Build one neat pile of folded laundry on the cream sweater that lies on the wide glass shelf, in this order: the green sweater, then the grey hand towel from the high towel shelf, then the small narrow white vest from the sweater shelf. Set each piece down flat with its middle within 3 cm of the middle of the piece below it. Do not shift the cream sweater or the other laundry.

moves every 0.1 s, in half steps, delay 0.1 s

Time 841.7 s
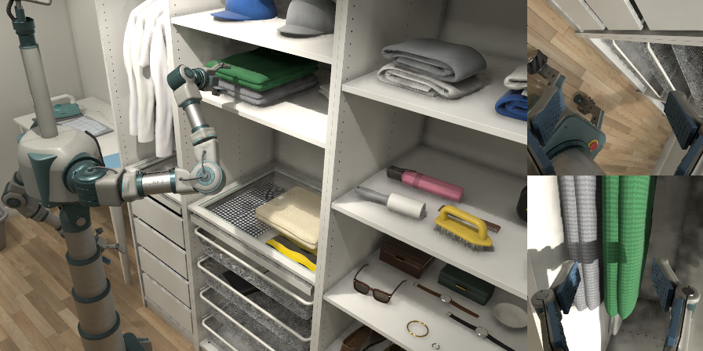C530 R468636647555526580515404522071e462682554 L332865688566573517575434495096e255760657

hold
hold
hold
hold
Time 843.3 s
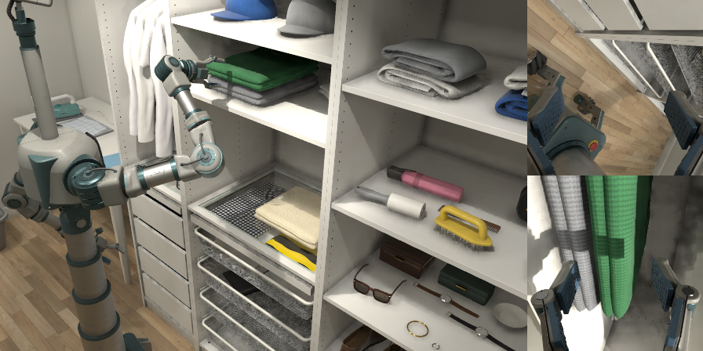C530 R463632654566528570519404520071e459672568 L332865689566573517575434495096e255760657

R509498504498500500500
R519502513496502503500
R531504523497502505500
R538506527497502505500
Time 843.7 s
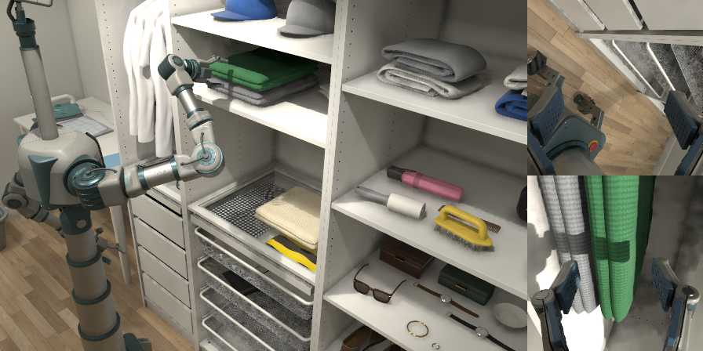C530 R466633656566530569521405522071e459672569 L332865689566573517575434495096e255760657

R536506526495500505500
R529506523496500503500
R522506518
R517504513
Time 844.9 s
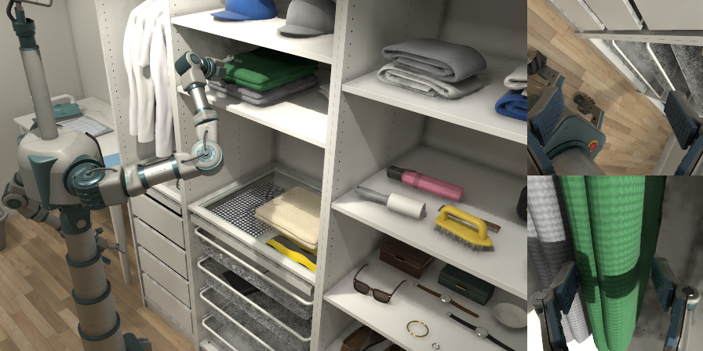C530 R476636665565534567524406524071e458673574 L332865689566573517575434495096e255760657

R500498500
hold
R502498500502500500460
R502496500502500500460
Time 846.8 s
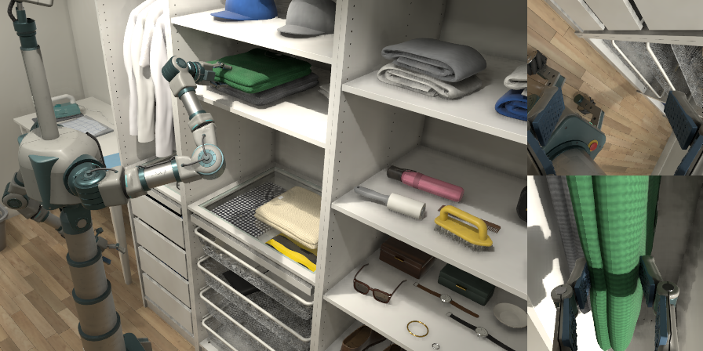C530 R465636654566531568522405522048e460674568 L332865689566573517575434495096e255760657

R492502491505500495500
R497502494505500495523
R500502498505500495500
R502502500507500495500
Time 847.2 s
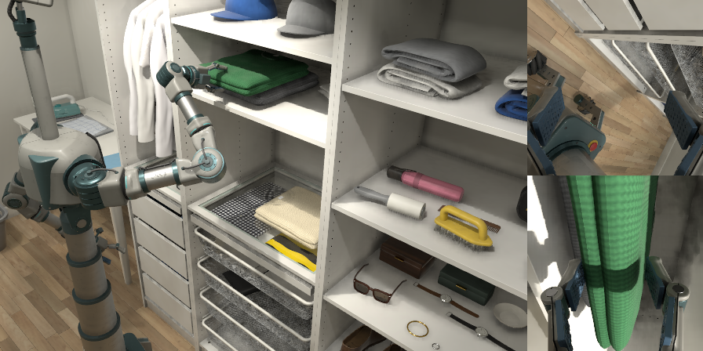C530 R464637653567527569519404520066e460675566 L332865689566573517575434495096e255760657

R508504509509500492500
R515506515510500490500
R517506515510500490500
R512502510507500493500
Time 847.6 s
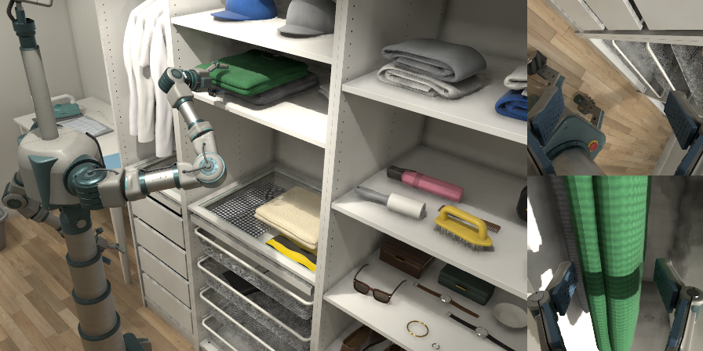C530 R467638655569517571512402513076e461680565 L332865689566573517575434495096e255760657

R505500503503500495500
hold
hold
R497496496500500500460
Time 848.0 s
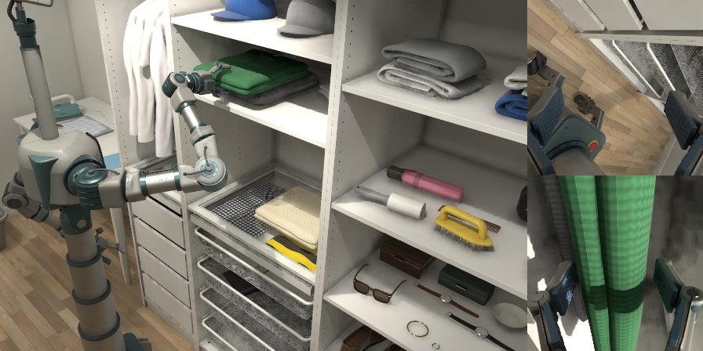C530 R468639657569514571509401510076e461681565 L332865689566573517575434495096e255760657

R499498496500500500460
R499498496502500500460
R499496496502500500460
R500498498500500502490
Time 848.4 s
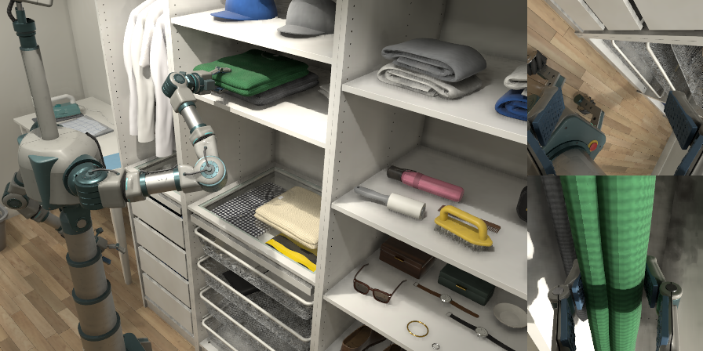C530 R468639657569513571509401510050e461682565 L332865689566573517575434495096e255760657

R500498498498500502490
R500498498500500500490
R500498498500500500490
hold
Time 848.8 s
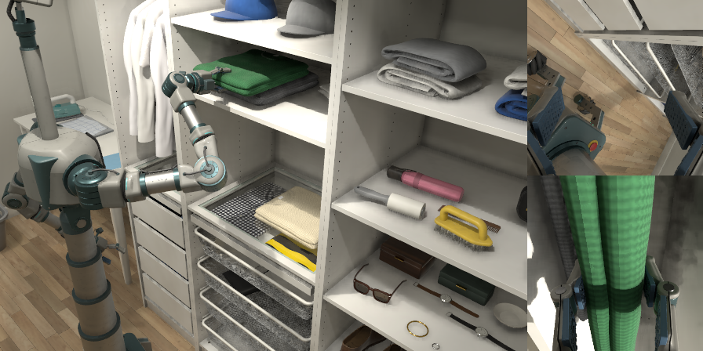C530 R468639657569513571509401510048e461682565 L332865689566573517575434495096e255760657

hold
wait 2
R497482496504500497500
R497464493505500495500
R494446489509498492500
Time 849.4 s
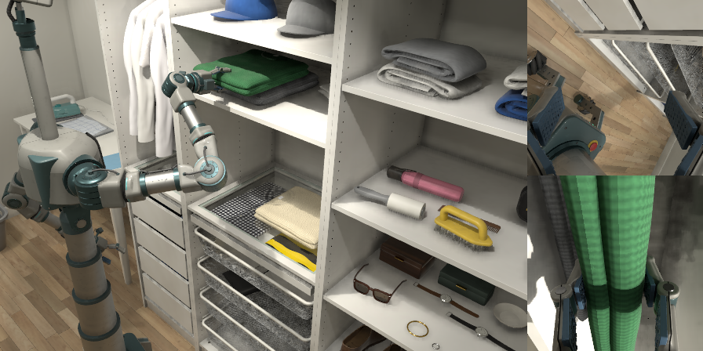C530 R468637657569512571508401509048e461680565 L332865689566573517575434495096e255760657

R486434480510496490500
R476430458511488492500
R467430435511480492500
R461434416509474492500
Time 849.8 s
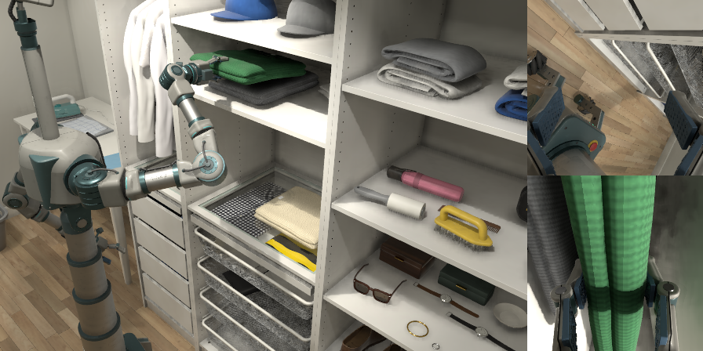C530 R465624651565507576505400505048e461675560 L332865689566573517575434495096e255760657

R462442408507470495500
R461448406504466497500
R459452404504464499500e496512440
R457464406506464499500
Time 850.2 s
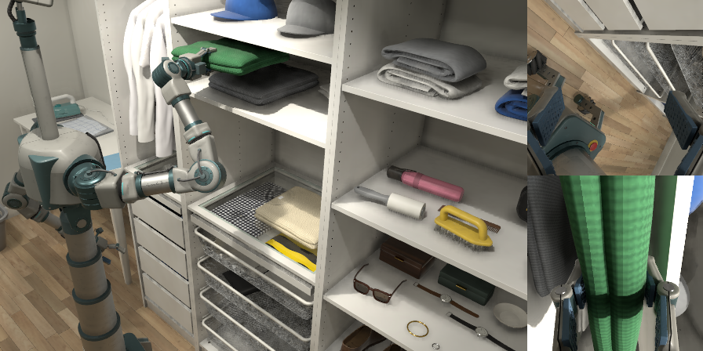C530 R457614634548505587502400505048e460675548 L332865689566573517575434495096e255760657

R456482409504464499500
R455500413504462499500
R455516417504460499500
R457534423504460499500
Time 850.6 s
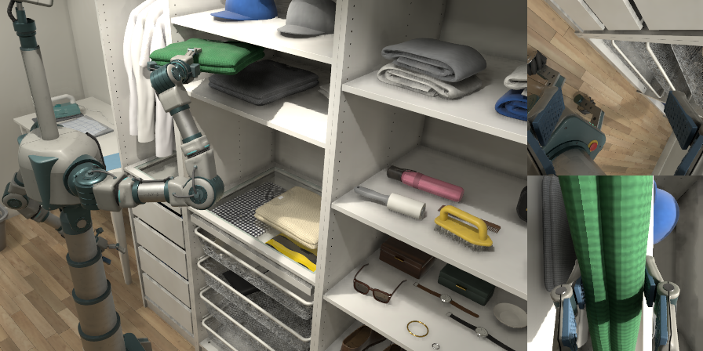C530 R448611614523505597501400505048e459680535 L332865689566573517575434495096e255760657

R457550427504462499500e488582458 Le501500504
R458564431504462499500e486594472
R460574439502462502500e489604496
R463580444502462502500e490608520
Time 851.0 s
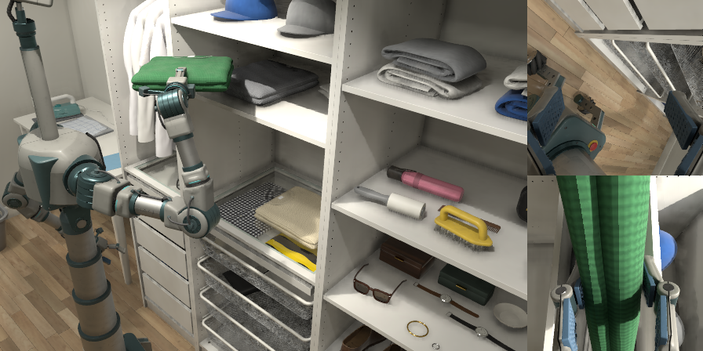C530 R438624595491504600499400504048e455701525 L332864689566573517575434495096e255760657

R470588449502462502500e487612537
R480596461502464502500e481614549
R493600477500468502500e473610552
R514598499500476502500
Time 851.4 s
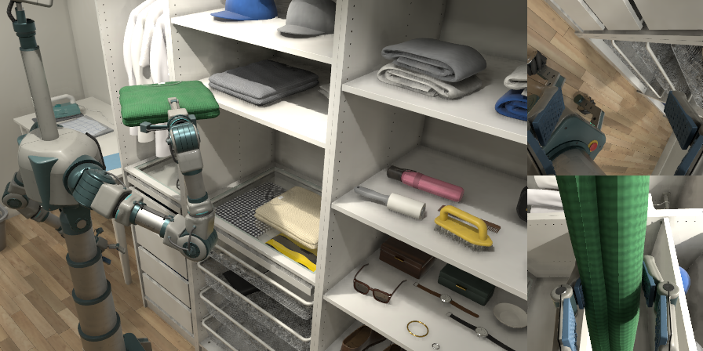C530 R433645585465504594498400503048e451725533 L332864689566573517575434495096e255760658

R533592522502484502500
R549582541502496502500
R557574550502506502500
R559572550502514502500
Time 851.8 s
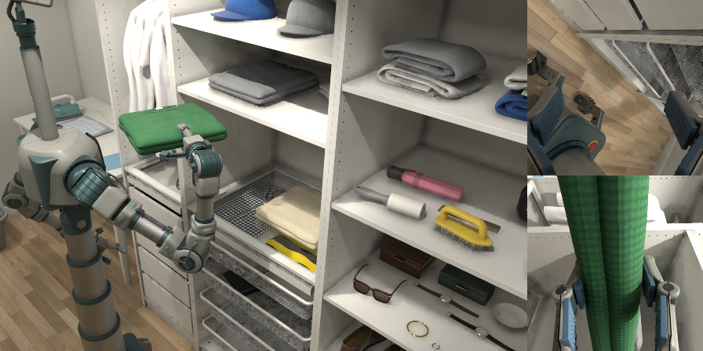C530 R442665590457504590497400503048e444741542 L332864689566573517575434495096e255760657

R558574546502520502500
R559576542502526502500
R559578540504530501500
R558578536504532501500
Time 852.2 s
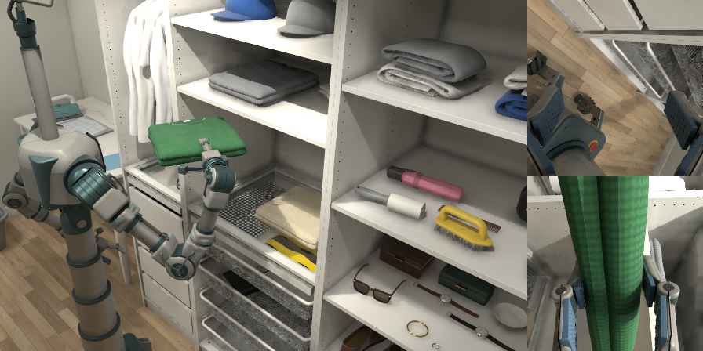C530 R454680599468505595498400504048e437750544 L332865689566573517575434495096e255760657

R560580535504534501500
R559582533504534501500
R559582531504536501500e434548527
R559582531504538501500e433544531
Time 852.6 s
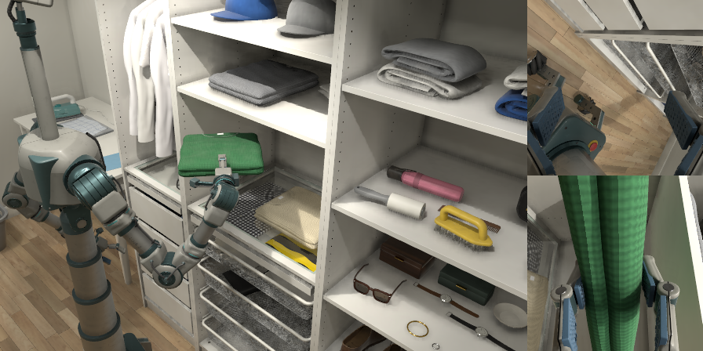C530 R470702608495504600499400504048e421763548 L332865689566573517575434495096e255760657

R557582532504538499500e431540534
R557582530504540499500e432536538
R556582528504540499500e433530544
R556582528504540499500e436524547
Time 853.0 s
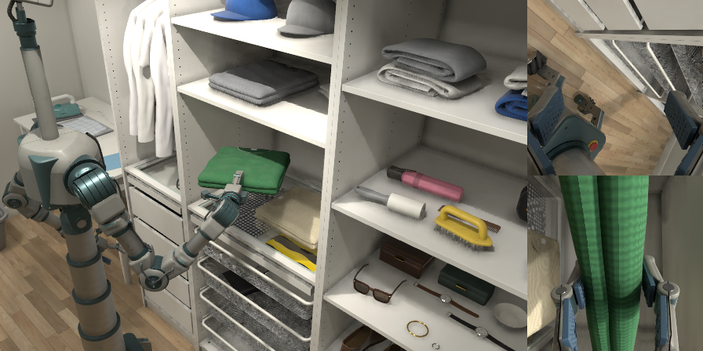C530 R484721615523505597501400505048e408770555 L332865689566573517575434495096e255760657

R556580528506540499500e441518552
R556580528506540499500e444514558
R558580527504540497500e453508562
R559576533504538497500e467500563
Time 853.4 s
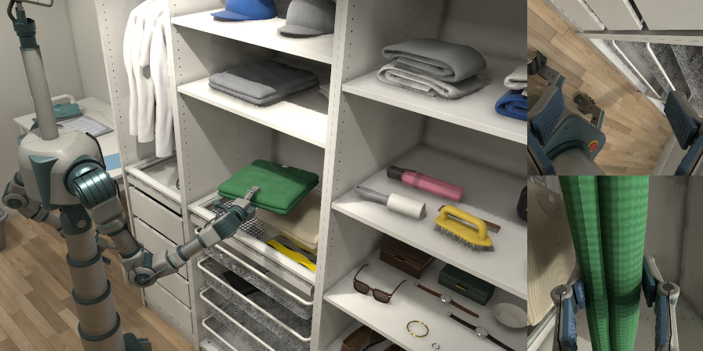C530 R497741621550505587502400504048e397773566 L332865689566573517575434495096e255760657

R561568539506534497500e484494562
R560554545506526497500e507488556
R557540550504516497500e525482544
R555524554504508497500e547480521
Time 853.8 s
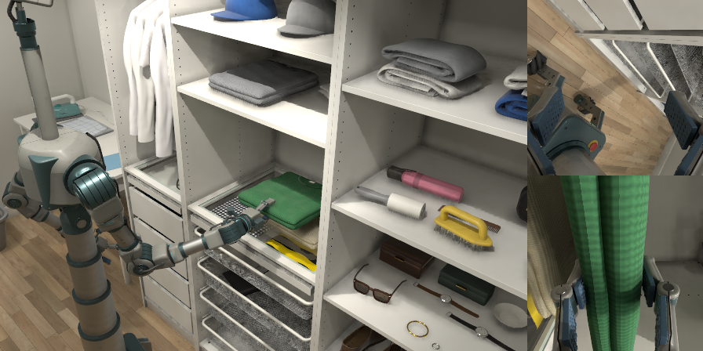C530 R511757631567504574503400503048e398770578 L332865689566573517575434495096e255760657

R553516555e560480503
R541518541498502502500e549482503
R523524522495502505500e528484509
R510526510491500508500e516490511
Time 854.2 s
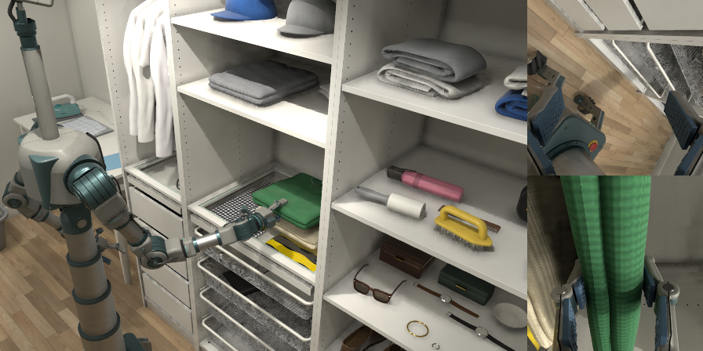C530 R521764641568508572506400506048e407766579 L332865689566573517575434495096e255760657

R503524504492500510500
R500520500492500510500
R498516500493500507500
R500508498
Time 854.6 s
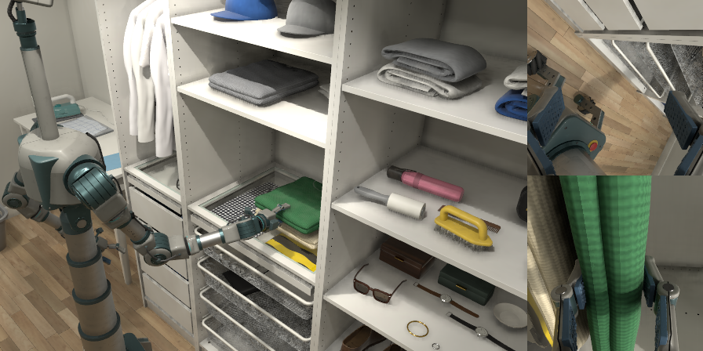C530 R522770642568518572512402513048e409765581 L332865689566573517575434495096e255760657

hold
R500498498
hold
R500498500498500502514
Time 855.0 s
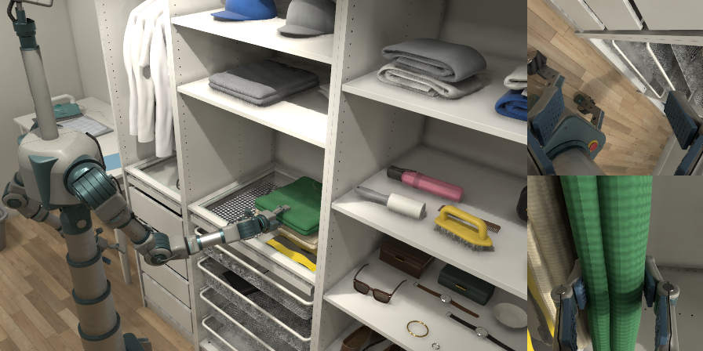C530 R522771642567520571514402514048e409765580 L332865689566573517575434495096e255760657

R500496500491500508500
R498496498488500512515
R487494486488500511500
R474492472491500508500
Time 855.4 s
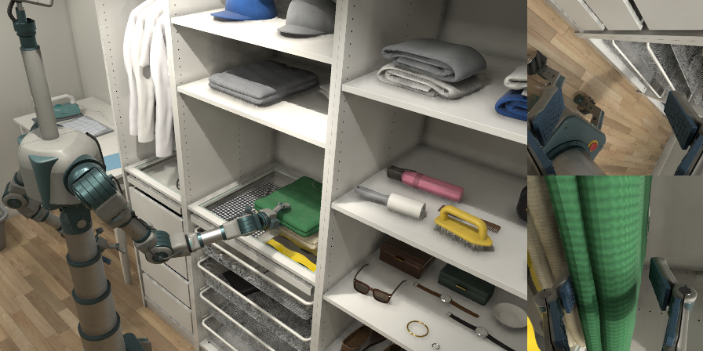C530 R522771642566530569520405522068e409765582 L332865689566573517575434495096e255760657

R464490462497500505500e472514491
R461488457e466518484
R458482449502494500500e469520467
R454478440504490497500e472522452
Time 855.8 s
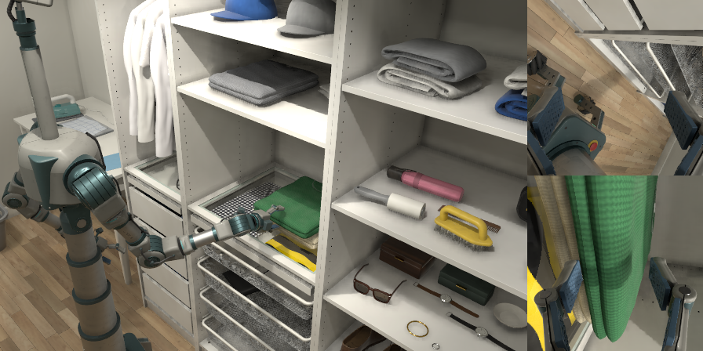C530 R513769633564532570522405523068e402769578 L332865689566573517575434495096e255760657

R452468430507484495500e475522436
R448460422511478492500e481520422
R446456419511476492500e484514419
R446458419511476492500e485508423
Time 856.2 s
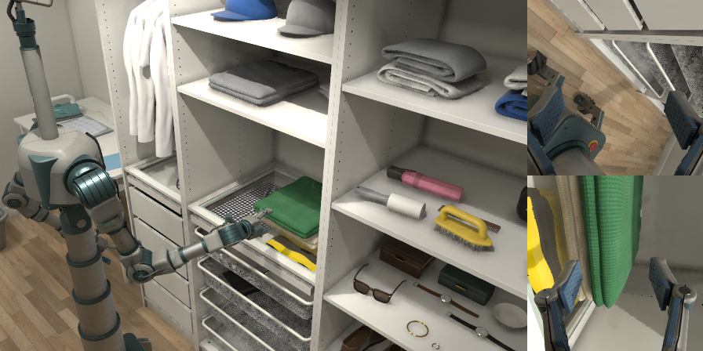C530 R502761617555525579514403520068e397773562 L332865689566573517575434495096e255760657

R454462430511478494500e490504437
R465470448509482494500
R480482471506490497500
hold
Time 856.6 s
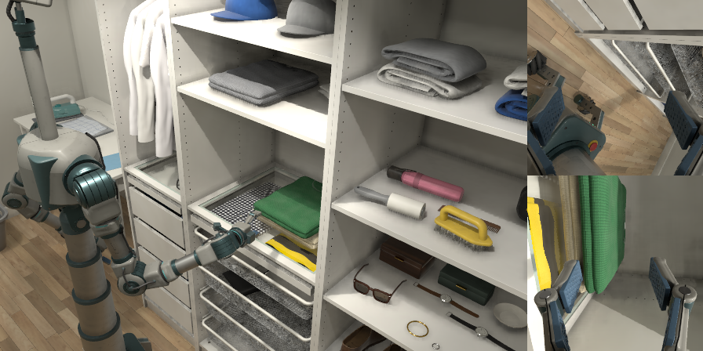C530 R494755605546518587508402516068e394774552 L332865689566573517575434495096e255760657

hold
hold
hold
hold
B501498499
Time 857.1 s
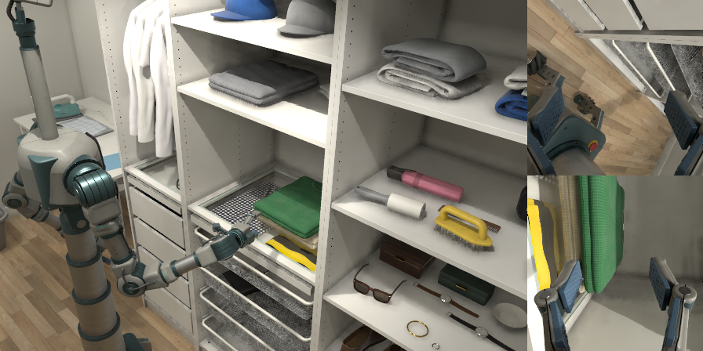C530 R494755605546518587508402516068e395774552 L332865689566573517575434495096e255760657

B504493498
B508485495
B512476492
B516468490
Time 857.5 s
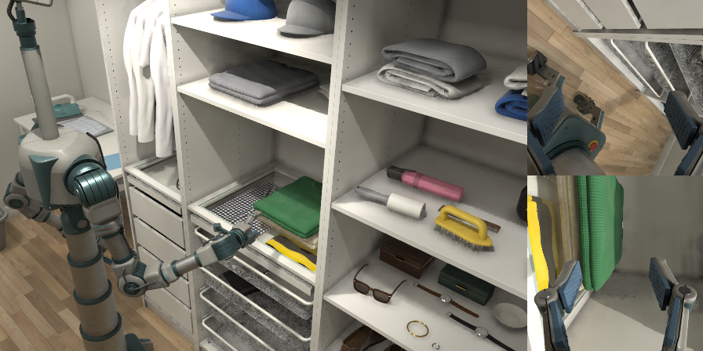C530 R496754604547518587508402516068e398774550 L335865688567573516574433495096e259760657

B519461488
B522455486
B525450484
B528447482
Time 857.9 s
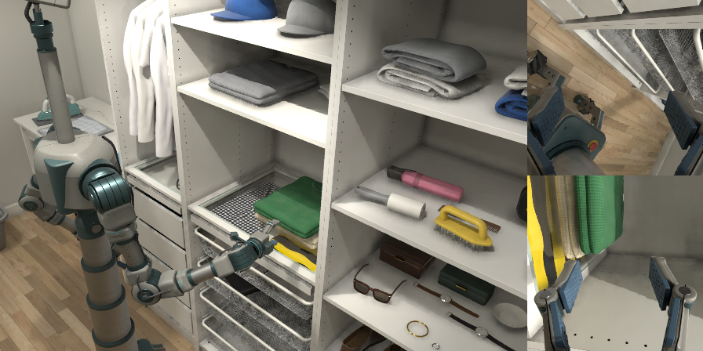C530 R517755586550518585509402515068e418774535 L359865678567573514574434492096e284760649

B529443481
B530441480
B530440480
B531438480
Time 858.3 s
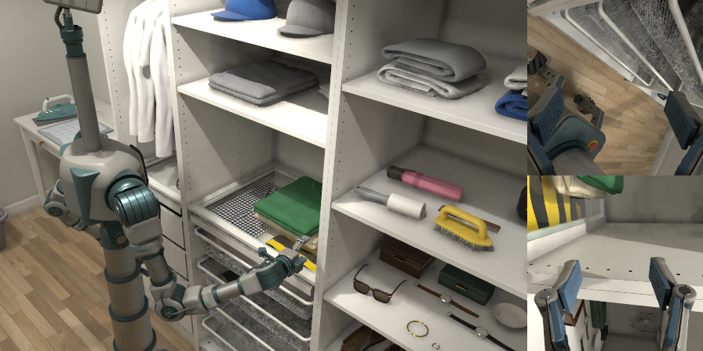C530 R542755563555518581510402515068e440774518 L389865664568573510574434487096e313760640

B530440480
B529441480
B527446482
B526449484
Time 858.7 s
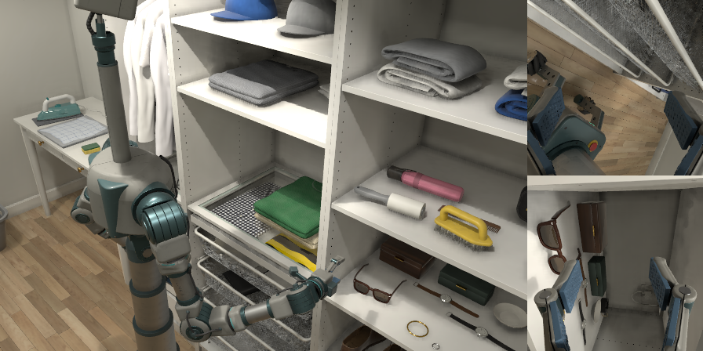C530 R566755537560518578511402514068e460774500 L419865648568573506573434483096e342760628

B523455486
B520461487
R493494505 B517468489
B513475492
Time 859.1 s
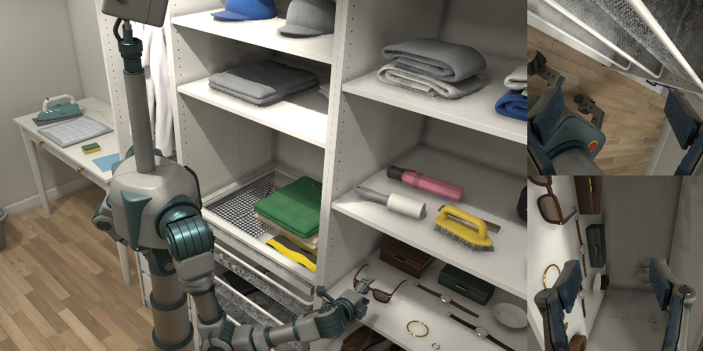C530 R582756518563518575512402513068e474774486 L441864634568573503572434479096e361760619

B508483494
B504491497
hold
hold
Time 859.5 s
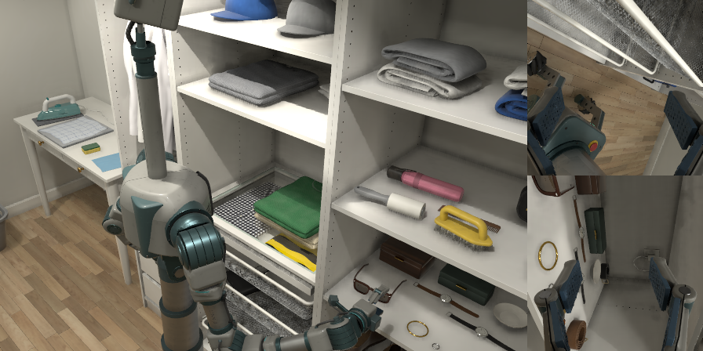C530 R588756511564518575512402513068e477774483 L448864630568573502572434478096e366760617

hold
hold
hold
hold
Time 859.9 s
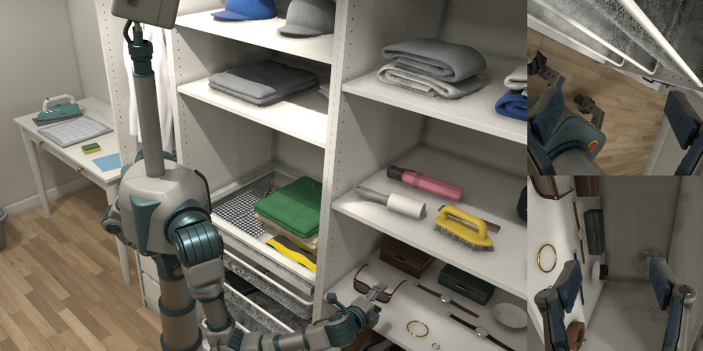C530 R587755513564518574512402514068e478774483 L447865631568573502572434479096e366760617

hold
hold
hold
hold
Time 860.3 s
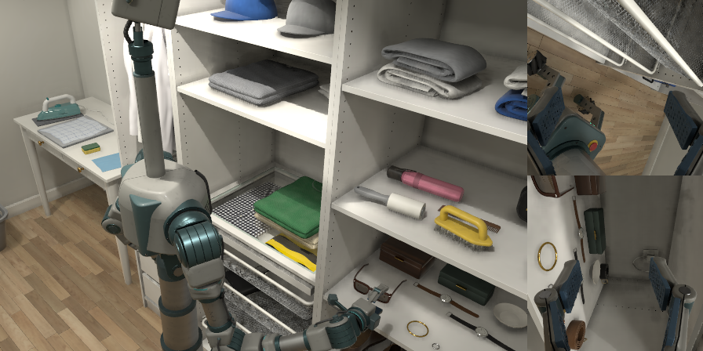C530 R587755512564518574512402513068e478774482 L447864630568573502572434479096e366760617

R493472493498496498500
R487442486493492497500
R482418481491490498500e533486461
R480402479491486496500e547480456
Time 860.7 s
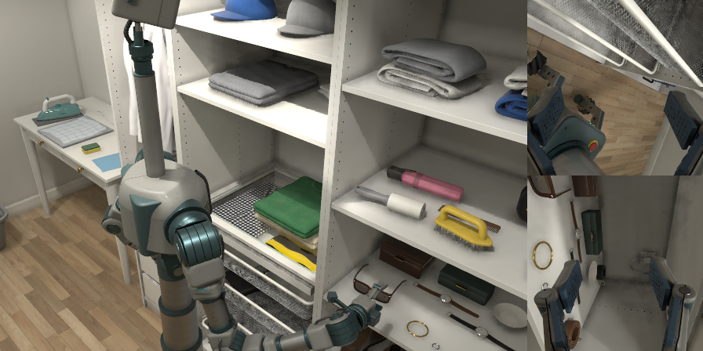C530 R585747510562520576510402517068e482772477 L447865630568573502572434479096e366760617

R479396478491484496500e554472451
R479396478491484496500e559466446
R479396478491484494500e561460447
R477394478491484494500e563454449
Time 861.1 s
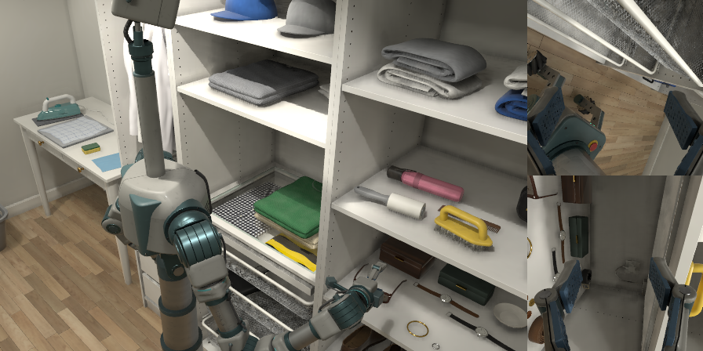C530 R581725506554523581504403525068e494765466 L447865630568573502572434479096e366760617

R477396478491484494500e564448453
R477396478491484494500e566440453
R479394478491484494500e565432455
R480394479491486494500e561426460
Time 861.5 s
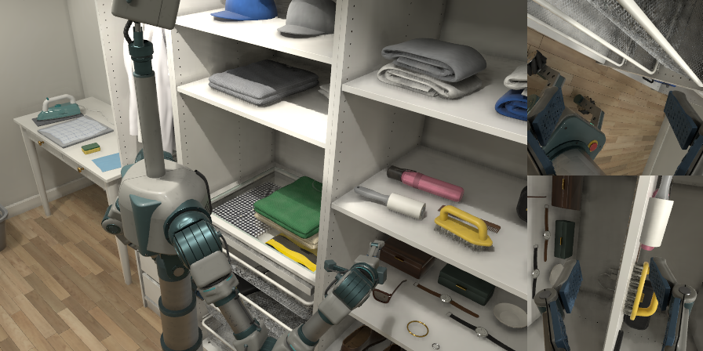C530 R577703501545528585497405532068e509752455 L447865630568573502572434479096e366760617

R480394483493486495500e558422462
R481394487493486495500e554418465
R484392491493488495500e551412468
R485392495495492495500e546408473
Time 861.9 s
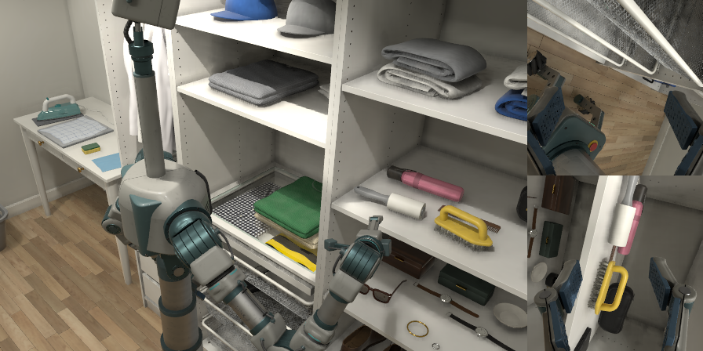C530 R573680497538532587490408538068e521733447 L447864630568573502572434479096e366760617

R488392500495494497500e538406476
R491390506497496496500e536402485 L498498500
R494392511498498498500e533402494
R496392519e531400502
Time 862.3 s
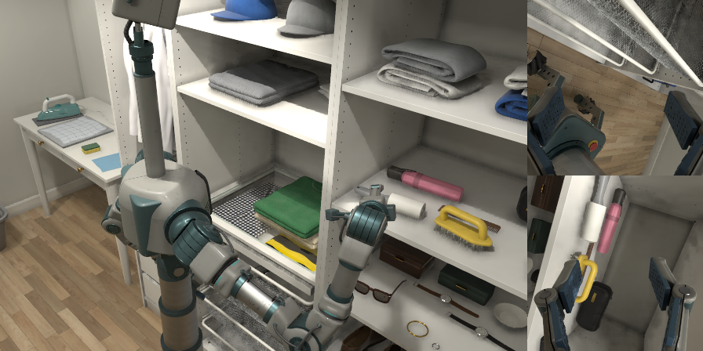C530 R571657497534535587487410541068e529710444 L447864630568573502572434479096e366760617

R499392527500504500500e529406515
R502394532500508502500e524402518
R508398539503512504500e521406526 Le500500498
R513398546505514505500
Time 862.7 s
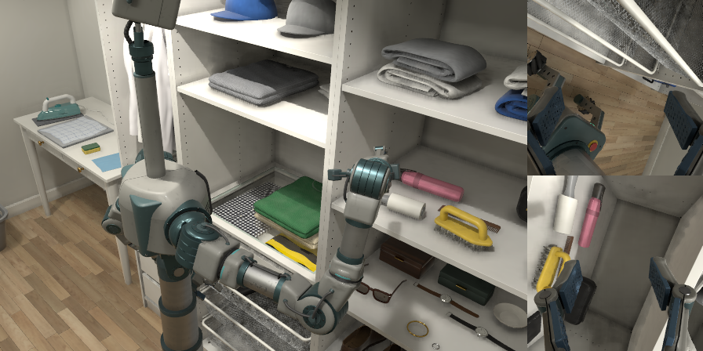C530 R572637501536537586490410543068e534693446 L447864630568573502572434479096e366760616

R517402556505516505500
R520408561507520507500
R523410565507524507500
R523414567509524506500
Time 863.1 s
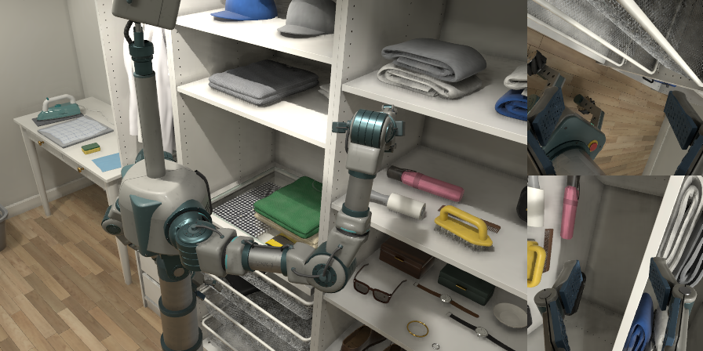C530 R577614513545537582502408540068e538669461 L447864630568573502572434479096e366760616

R523414567509524506500
R523414567509524506500
R524414569509526506500
R523416567509526506500
